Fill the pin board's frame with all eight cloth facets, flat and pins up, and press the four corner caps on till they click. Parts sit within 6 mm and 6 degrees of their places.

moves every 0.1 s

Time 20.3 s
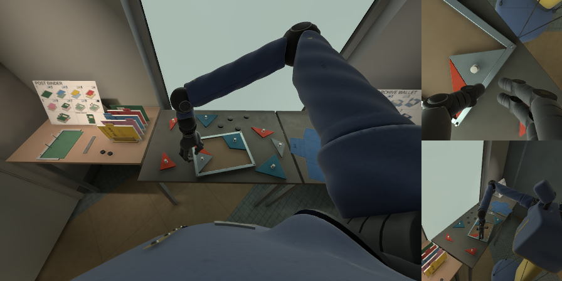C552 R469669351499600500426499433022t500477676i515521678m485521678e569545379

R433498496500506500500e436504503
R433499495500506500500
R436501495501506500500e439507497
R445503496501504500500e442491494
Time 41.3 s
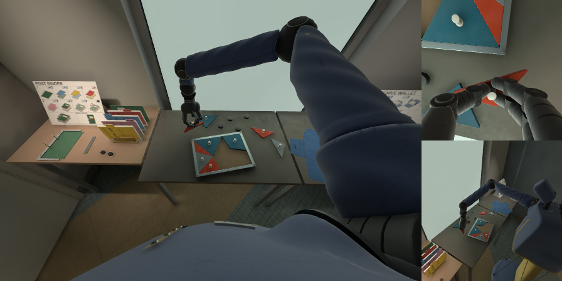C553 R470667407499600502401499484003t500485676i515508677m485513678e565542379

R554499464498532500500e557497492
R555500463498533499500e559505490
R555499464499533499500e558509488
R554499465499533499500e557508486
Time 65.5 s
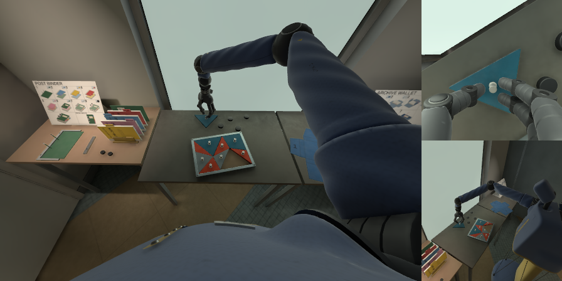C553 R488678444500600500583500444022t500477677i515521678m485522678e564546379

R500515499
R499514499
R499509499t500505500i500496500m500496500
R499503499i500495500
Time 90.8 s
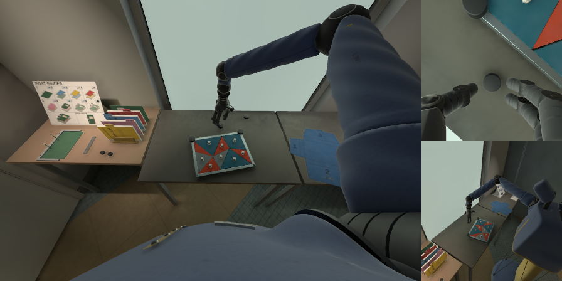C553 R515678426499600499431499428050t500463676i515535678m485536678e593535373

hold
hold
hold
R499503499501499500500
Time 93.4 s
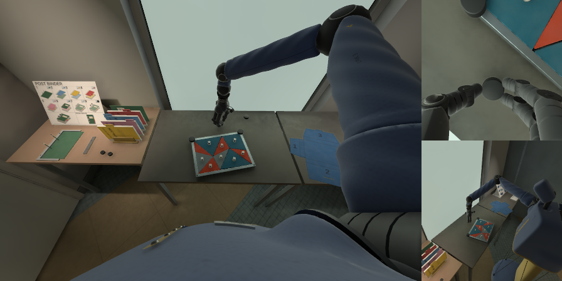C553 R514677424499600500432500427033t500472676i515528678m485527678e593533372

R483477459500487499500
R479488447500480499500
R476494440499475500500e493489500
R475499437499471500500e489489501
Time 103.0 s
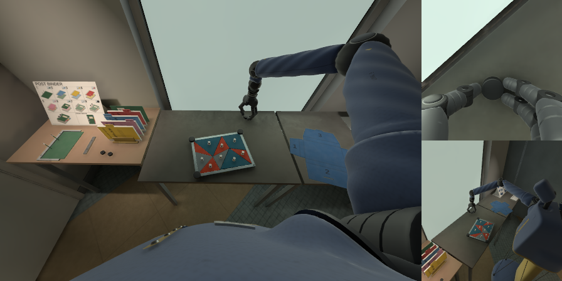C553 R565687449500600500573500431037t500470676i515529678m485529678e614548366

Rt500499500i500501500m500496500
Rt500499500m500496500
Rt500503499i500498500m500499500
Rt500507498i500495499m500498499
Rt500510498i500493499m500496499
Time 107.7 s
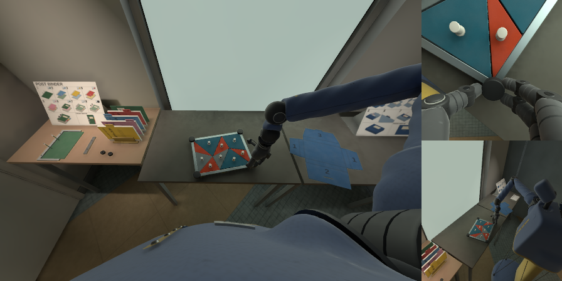C552 R559681344500600500577500564032t500472676i515527677m485526677e655546337

hold
R500497500
R500496501
R500497500
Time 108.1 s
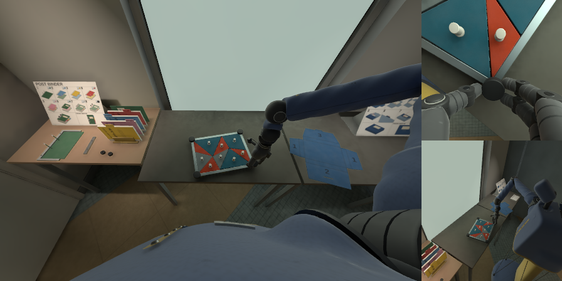C552 R559680344500600500577500564032t500472676i515527677m485526677e655545337

R499500499
R499503499
R499504499
R499504499
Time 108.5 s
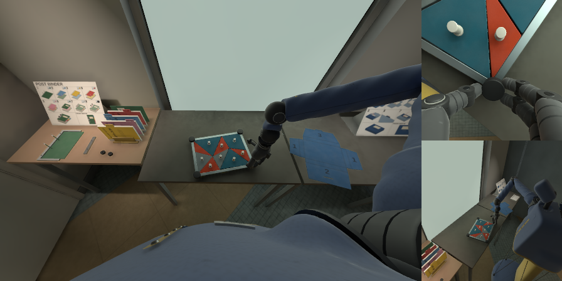C552 R559682344500600500577500564032t500472676i515527677m485526677e655546337

R499504499
R499504500
R499502500e506510494
hold
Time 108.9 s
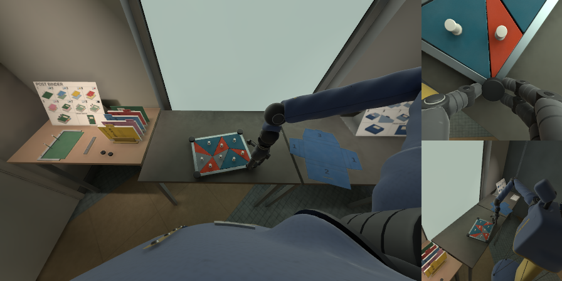C552 R560683344500600500577500564032t500472676i515527677m485526677e655549337

hold
hold
R499499499t500509498i500494499m500494499
R498497499t500503500i500498500m500498500
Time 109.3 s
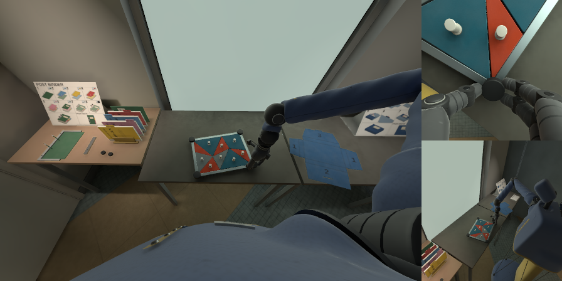C552 R559683344500600500577500564033t500472676i515527677m485526677e656550336

Rt500499500i500501500m500501500
R498496499t500498500i500502500m500502500
R498489498t500497500i500503500m500503500
R496482496t500496500i500504500m500504500
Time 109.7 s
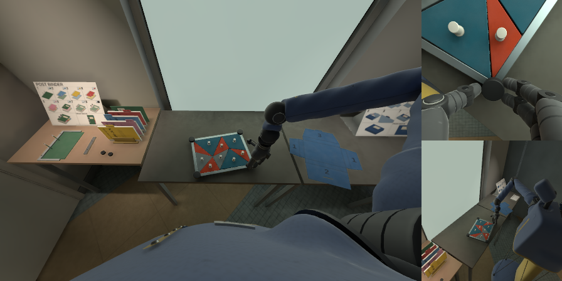C552 R559682344500600500577500564037t500470677i515530678m485529678e655549336

R490483493t500494500i500506500m500506500
R486489489i500504500
R485496488i500503500m500504500
R486501490t500498500
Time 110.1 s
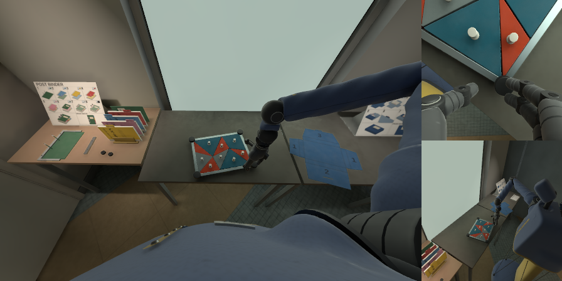C552 R555677340500600500577500564048t500464677i515535678m485534678e652547340

R491508493e494506506
R497513496e499509502
R500515498e502511499
R500517498i500501501e503512498
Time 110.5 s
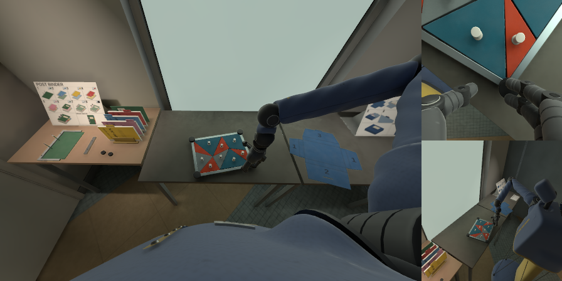C552 R553679340502600502577497564049t500463677i515534676m485534676e649548344

R499517497m500501503
Ri500503504m500502504
R499515497m500503504
Ri500504505m500503505
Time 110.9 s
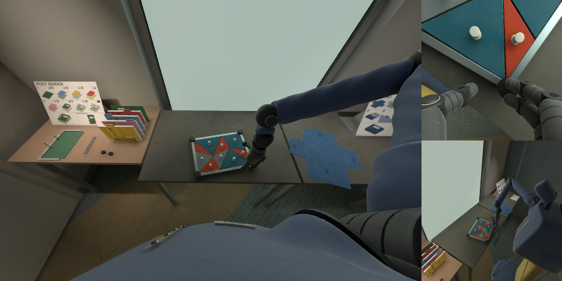C552 R553679341504600503577495564048t500463677i515533675m485533675e647548346

R499514497m500504505
R498506497i500506505m500505505
R498496497i500507505m500506505
R499479497m500506504
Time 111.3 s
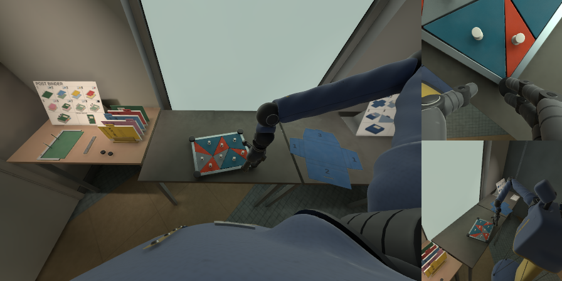C552 R553677339502600502577497564051t500463677i515537680m485537680e648547344

R500460498i500505502m500505502e518477481
R499446498i500499499m500499499e516467482
R498443498i500497497m500497497e513465483
R498446498e511468484
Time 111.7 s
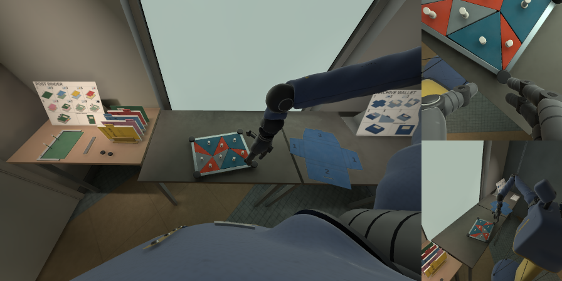C552 R553656339500600501577500564051t500463677i515536679m485536679e652535338

R498453499e509472486
R499470500
R499486500
R499494500
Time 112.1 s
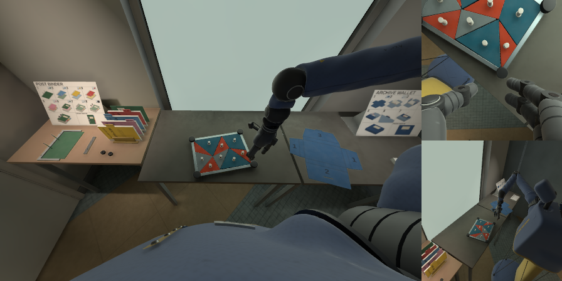C552 R553646339500600500577500564050t500463677i515536678m485536678e654527335

R499495499
R499495499
R498496498e502496497
R493497497499498501500e492478500
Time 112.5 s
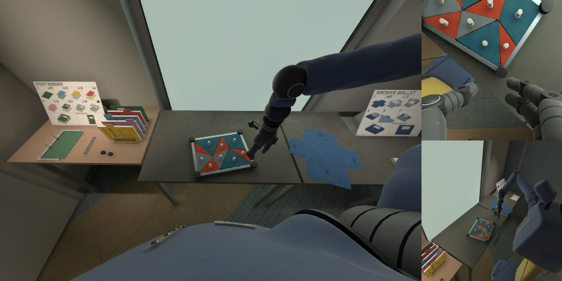C552 R552644339500600500577500564050t500463677i515536678m485536678e653525335

R489498496e482457504
R491497497499498500500e476445503
R497495498500499500500e476441496
R504493500500501500500e478441489
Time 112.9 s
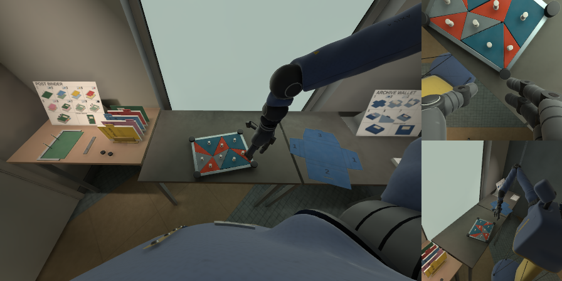C552 R550643338500600499575501566050t500463677i515536678m485536678e643502337

R509491502501502500500e481445485
R508494502501502500500e489466488
hold
R500499500
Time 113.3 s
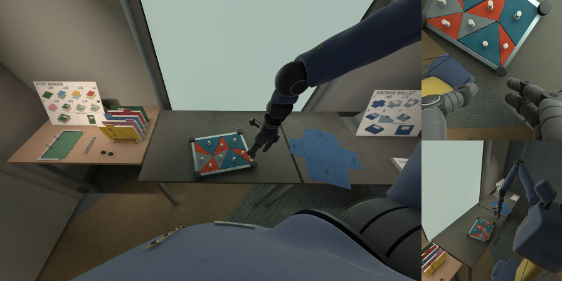C552 R553642339500600500577500564051t500463677i515536678m485536678e636486333

hold
hold
hold
hold
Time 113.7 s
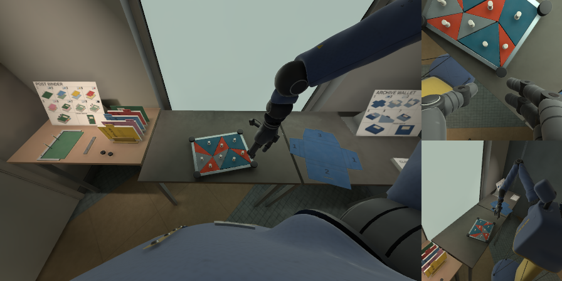C552 R553642339500600500577500564051t500463677i515536678m485536678e636486333

hold
hold
hold
hold
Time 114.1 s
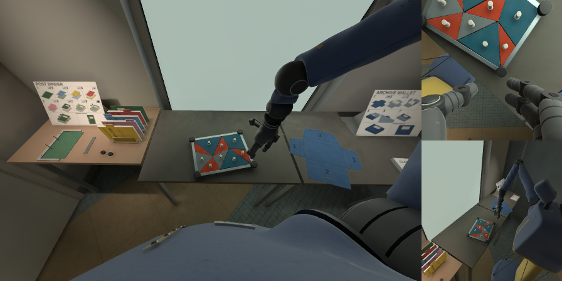C552 R553642339500600500576500564051t500463677i515536678m485536678e636486333

hold
hold
hold
hold
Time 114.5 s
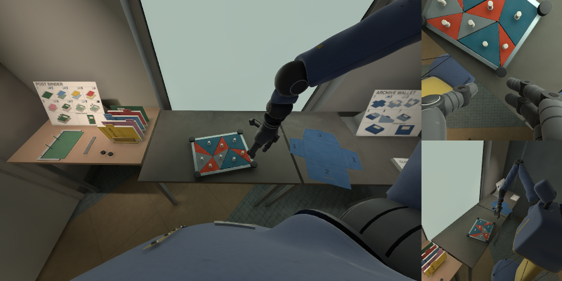C552 R553642339500600500577500564051t500463677i515536678m485536678e636487333

done
